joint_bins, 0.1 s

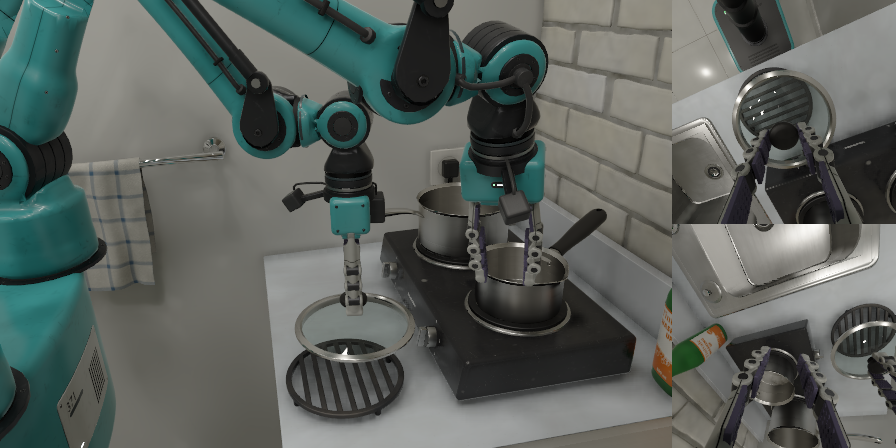R joints -3 34 122 11 79 -58, 652 -98 234, 18 19 -97, -86 50 -6, 42. L joints -17 31 144 0 90 7, 487 36 144, -1 -1 -100, 17 98 -1, 39. Torso joints 294. Camera 370 -642 550, 13 91 -39, 98 -17 -6

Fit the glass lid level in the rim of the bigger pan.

128 128 128 128 128 128 92 133 126 115 128 128 123 64 128
